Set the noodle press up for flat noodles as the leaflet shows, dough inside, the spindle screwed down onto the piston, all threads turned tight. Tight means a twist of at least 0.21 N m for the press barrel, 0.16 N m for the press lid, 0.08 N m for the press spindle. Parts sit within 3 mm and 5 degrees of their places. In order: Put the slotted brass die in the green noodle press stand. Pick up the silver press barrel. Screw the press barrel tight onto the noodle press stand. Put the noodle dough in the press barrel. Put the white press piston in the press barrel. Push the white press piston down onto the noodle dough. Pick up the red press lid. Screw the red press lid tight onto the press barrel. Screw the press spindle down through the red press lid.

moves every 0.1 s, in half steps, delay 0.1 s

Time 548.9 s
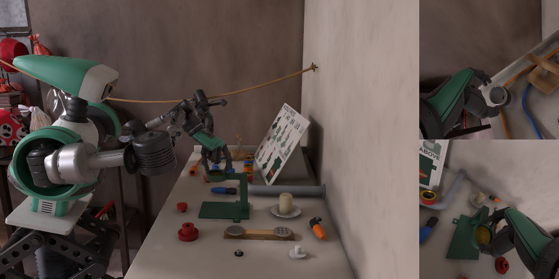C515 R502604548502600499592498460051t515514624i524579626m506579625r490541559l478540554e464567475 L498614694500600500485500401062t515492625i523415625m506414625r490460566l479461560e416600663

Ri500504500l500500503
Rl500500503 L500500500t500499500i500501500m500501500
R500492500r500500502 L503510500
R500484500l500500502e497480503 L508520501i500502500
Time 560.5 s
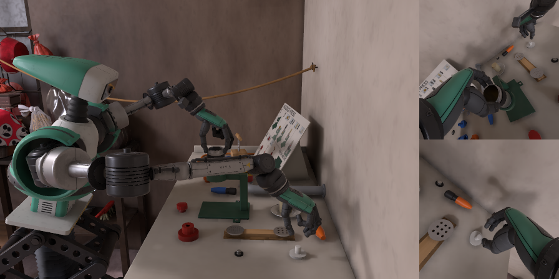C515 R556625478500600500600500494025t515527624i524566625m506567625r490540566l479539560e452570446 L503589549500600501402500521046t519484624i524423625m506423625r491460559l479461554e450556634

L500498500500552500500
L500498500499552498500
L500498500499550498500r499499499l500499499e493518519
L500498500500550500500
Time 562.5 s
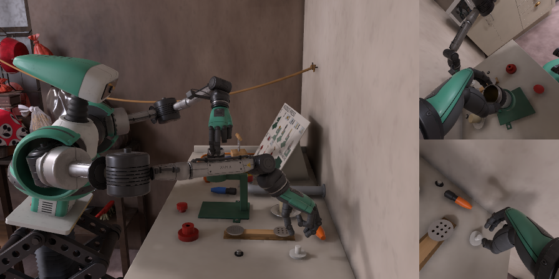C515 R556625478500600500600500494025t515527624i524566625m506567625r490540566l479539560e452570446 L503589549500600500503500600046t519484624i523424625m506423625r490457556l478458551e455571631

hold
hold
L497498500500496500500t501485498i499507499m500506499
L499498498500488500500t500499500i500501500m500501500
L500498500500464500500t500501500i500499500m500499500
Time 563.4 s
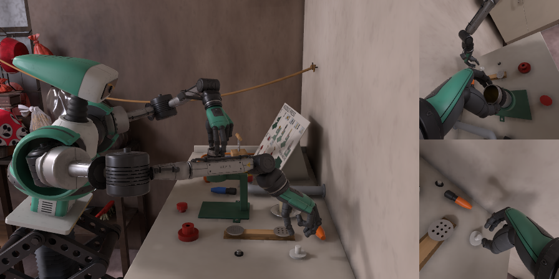C515 R556625478500600500600500494025t515527624i524566625m506567625r490540566l479539560e452569446 L503589549500600501451499587051t518487624i523421625m506421625r490458556l478458551e450566639

L500500500497416500500t498495500i500502500m500502500e492462499
L500500500500448500500t501485498i500507499m500505498r499500500l500499500
L500498500t502476496i499511499m499510497r500500497l501500497
Lt503475495i499511499m500511497l501500497
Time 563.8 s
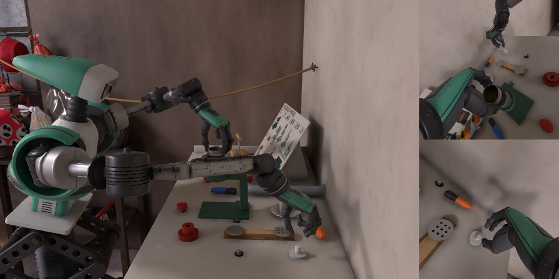C515 R556625478500600500600500494025t515527624i524566625m506567625r490540566l479539560e452569446 L503589549500600500415500553047t515485624i524423625m506423625r490459564l479461558e449561639

Lt503474494i499513498m500512497r500500497l501500497
Lr500500497
L500498500500512500500l500500498
L502498499500526500500t503474494r500499497l500500498
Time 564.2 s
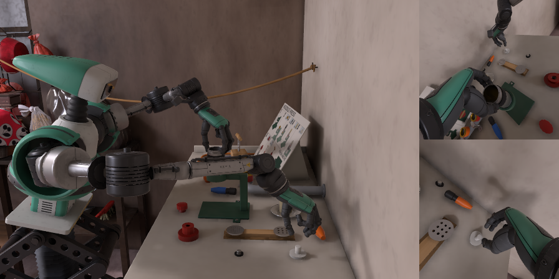C515 R556625478500600500600500494025t515527624i524566625m506567625r490540566l479539560e452569446 L503589549500600500415500553046t515484624i524423625m506423625r490459561l479461555e449561638

L500498497500538500500
L499498498500546500500r500499497l500499498
L499498498500550500500
L499498498500552500500
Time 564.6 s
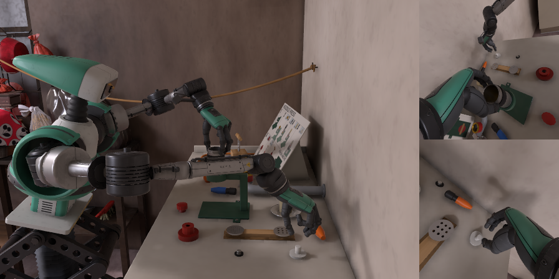C515 R556625478500600500600500494025t515527624i524566625m506567625r490540566l479539560e452569446 L503589549500600500435500576046t517484624i524423625m506423625r490459557l479460552e450565639

L497498497499552498500r500499499l500499499
L497498497500550500500e511512485
L497498497500550500500
L497498497500552500500
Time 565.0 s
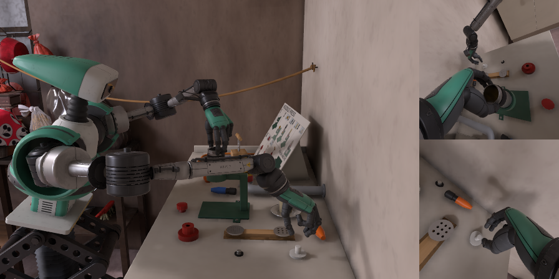C515 R556625478500600500600500494025t515527624i524566625m506567625r490540566l479539560e452569446 L503589549500600500468500595046t517484624i524423625m506424625r490458556l478459551e452569636

L496498498500552500500
L496498498500550500500
L496498498500542500500
L497498500500482500500t496474494r499499499l500499500
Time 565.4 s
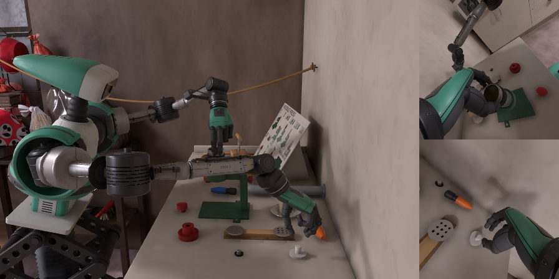C515 R556625478500600500600500494025t515527624i524566625m506567625r490540566l479539560e452569446 L504589549500600500504500600045t521484624i524423625m505424625r490458556l478459551e456571630

hold
hold
hold
hold
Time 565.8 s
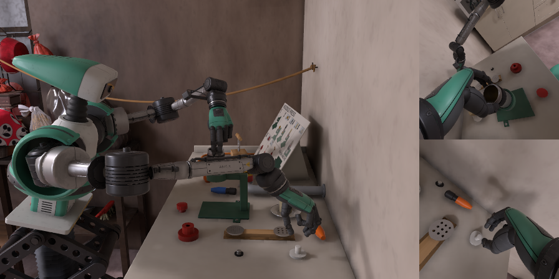C515 R555625478500600500600500494025t515527624i524566625m506567625r490540566l479539560e452569446 L503589549500600500493500600046t516484624i525423625m506423625r489457556l478458551e454571633

L499496498t500487498i499506499m500506499
L499490498t499500500i499500500m500500501
L500476500t500501500i500499500m500499500
L503458500499498496500t500501500i500498500m500498500
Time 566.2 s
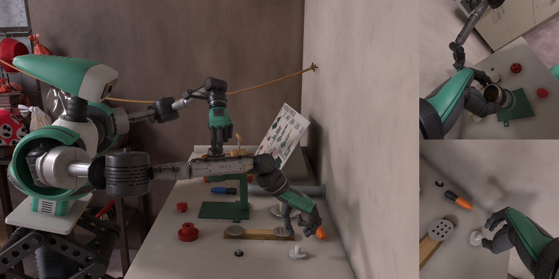C515 R556625478500600500600500494025t515527624i524566625m506567625r490540566l479539560e452569446 L503588549500600500493500600049t516486624i524422625m506422626r489457556l478458551e455570632

L517438501488486479500t500501500i500498500m500498499e489474515
L537428503476472462500t500503500i500497500m500496500r500502504l501502502
L555438506469462451500t499504500i500496500m500496500r500501503l500501503
L569460504466456447500t499502500r500502507l501502505
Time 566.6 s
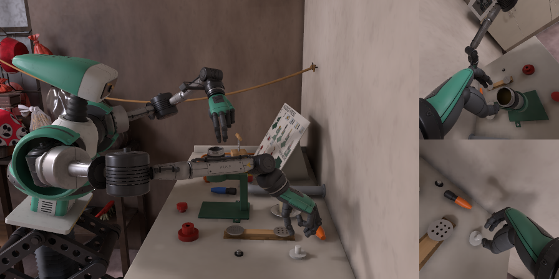C515 R556625478500600500600500494025t515527624i524566625m506567625r490540566l479539560e452569447 L508576549515598492483511598052t516487624i524420625m506420625r490458557l478458552e452567636

L585482502463452453500i499498500
L594506499461446463500i499500500r500500504l500500502
L598534498460440481500r500500502l500500502
L601556496456438498500r500500502
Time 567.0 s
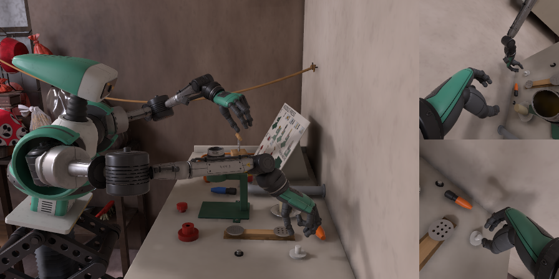C515 R556625478500600500600500494025t515527624i524566625m506567625r490540566l479539560e452569447 L527571549553583481459545579057t515489624i524417625m506417625r490459563l478460557e448571643

L595576495454438507500
L583588496455438512500t500499500i500501500m500501500r500500501l501501502
L568588497454446526500l501500501
L555584500452460543500l501500501e520542446
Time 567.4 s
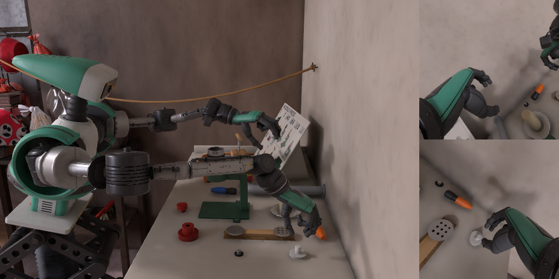C515 R556625478500600500600500494025t515527624i524566625m506567625r490540566l479539560e452569447 L549588548558579480427561529056t515489624i523418625m506418625r490459565l479461559e455588630

L542580504453470556500e517524455
L532578504454478560500e513516460
L527580504455484561500
L519578504458486559500
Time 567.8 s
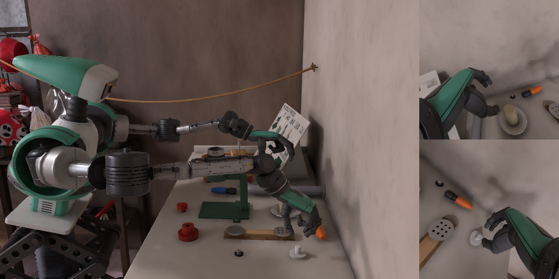C515 R556625478500600500600500494025t515527624i524566625m506567625r490540566l479539560e452569446 L557605548529586459405529495055t515489624i523418625m506418625r490459566l479461559e458592621

L510566502471490543500
L504546502485496523500
L500524503495498510500
hold
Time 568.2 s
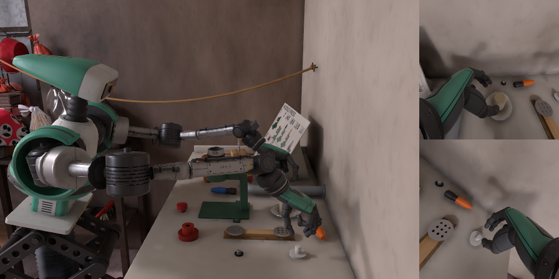C515 R556625478500600500600500494025t515527624i524566625m506567625r490540566l479539560e452569446 L559618548508582444401500486055t515489624i523418625m506418625r490459566l479461559e459595617

hold
hold
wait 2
L502498499
hold
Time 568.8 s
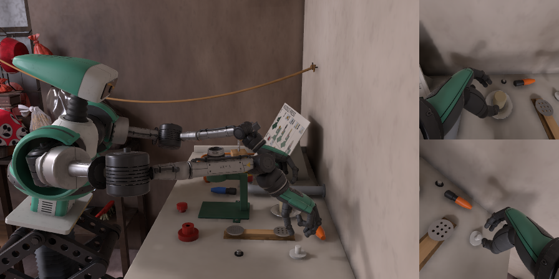C515 R556625478500600500600500494025t515527624i524566625m506567625r490540566l479539560e452569446 L559618548508582444401500486055t515489624i523418625m506418625r490459566l479461559e459595616

hold
hold
L499510493
L501522486
